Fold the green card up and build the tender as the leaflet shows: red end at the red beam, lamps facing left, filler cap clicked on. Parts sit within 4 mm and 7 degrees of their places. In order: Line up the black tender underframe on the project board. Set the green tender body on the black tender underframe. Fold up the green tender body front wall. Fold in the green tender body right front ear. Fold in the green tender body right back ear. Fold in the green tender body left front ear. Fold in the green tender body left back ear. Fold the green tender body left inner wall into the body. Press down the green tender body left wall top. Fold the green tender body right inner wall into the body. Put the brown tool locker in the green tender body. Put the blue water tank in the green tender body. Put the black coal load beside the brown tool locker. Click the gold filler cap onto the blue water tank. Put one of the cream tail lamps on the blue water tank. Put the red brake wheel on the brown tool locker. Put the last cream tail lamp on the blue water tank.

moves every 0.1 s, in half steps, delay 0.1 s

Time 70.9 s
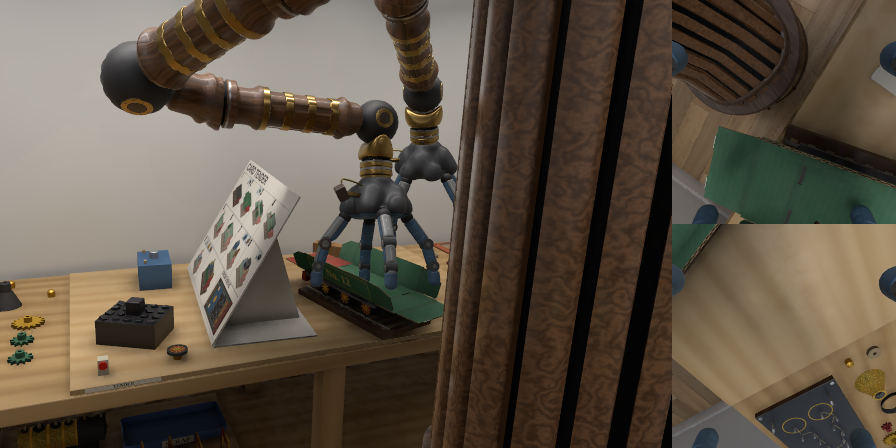C515 R557576557513599511576483562196t500392678i607500679m500607679r393500679e531451462 L527588494505595469401500484195t500607679i608500679m500393679r393500679e430505473

hold
R524500500 L504482498
R548500503 L504462498
R568498503e510494531 L506448500
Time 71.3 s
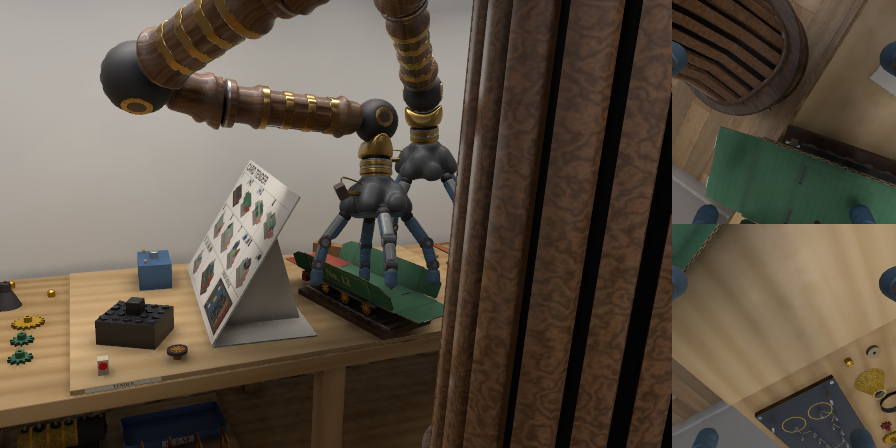C515 R560576557514598511576482562195t500392679i607500679m500607679r393500679e532451463 L527585494505595469401500484195t500607679i608500679m500393679r393500679e430503473

R577498505e513492537 L512444499
R570498503e510496529 L532448500
R556500500e510502527 L550458502
R530500500e505502514 L564464503
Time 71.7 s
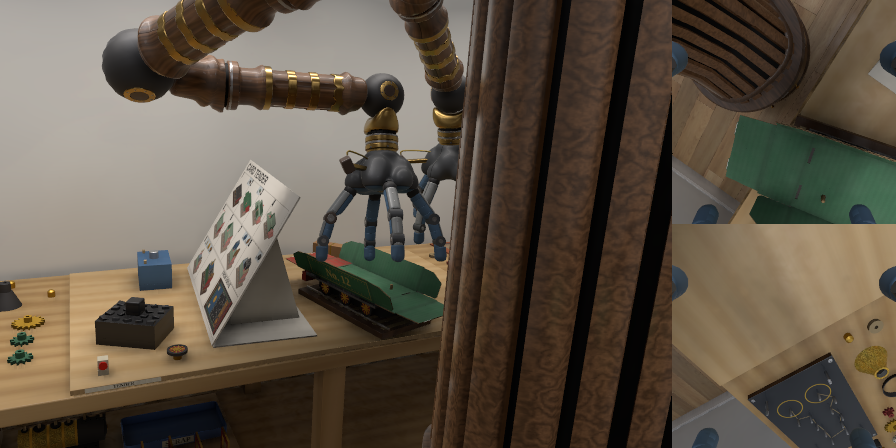C515 R575576558513598511576483562195t500393679i607500679m500607679r393500679e534448470 L531574494505595469401500484195t500607679i608500679m500393679r393500679e433500480

Re502502506 L570470503
R502498498 L550482500
hold
L504498498
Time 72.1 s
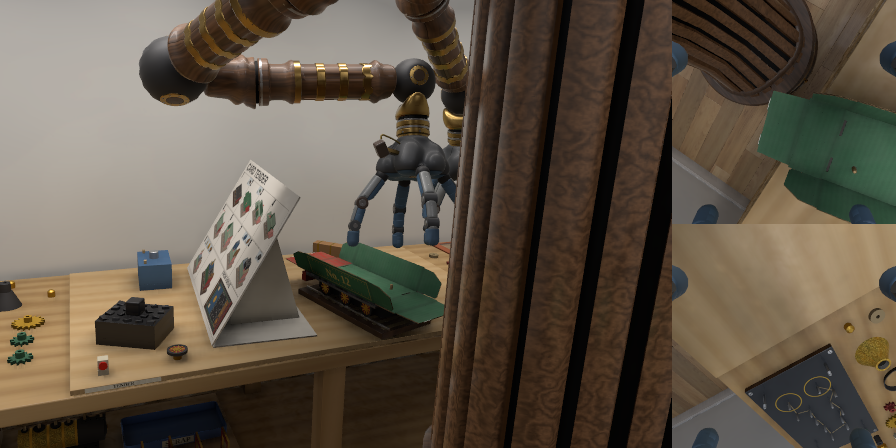C515 R577576558513598511576483562195t500393679i607500679m500607679r393500679e534448470 L543569495504595469401499484195t500607679i608500679m500393679r393500679e440502488

hold
hold
hold
hold
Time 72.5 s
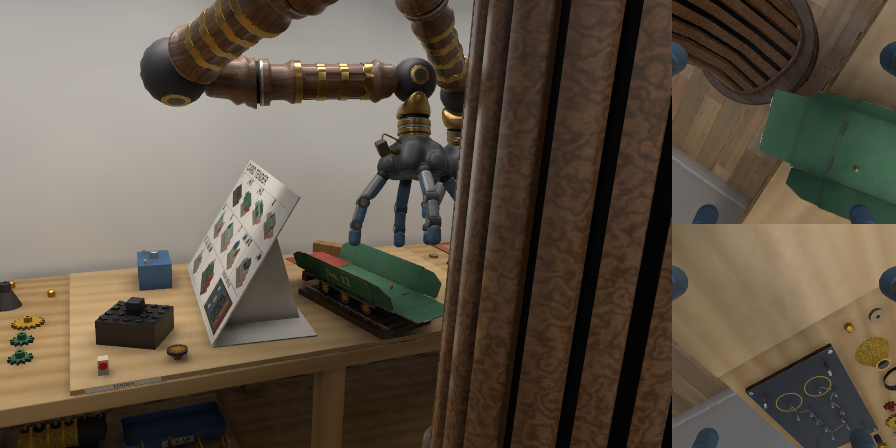C515 R577576558514598511576483562195t500393679i607500679m500607679r393500679e534448470 L543569495505595469401500484195t500607679i608500679m500393679r393500679e440502488

hold
R518484501500500502500
R534470506498502504500 L500496498502498500500
R553454510494502506500 L488482503504498502500
